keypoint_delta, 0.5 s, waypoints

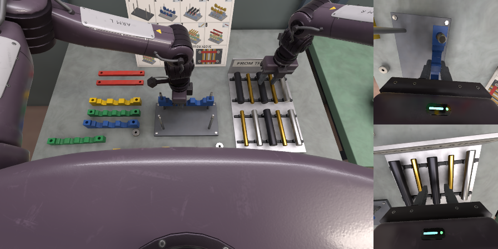R 330 599 432, -1 100 0, 100 1 0, 42. L -26 604 335, -1 100 0, -1 0 100, 22. Base. Head 0 68. Camera 664, 0 93 37, 100 0 0

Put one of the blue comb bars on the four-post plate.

R500500500500500500500500500 L500542500501499479501499523 B500500500
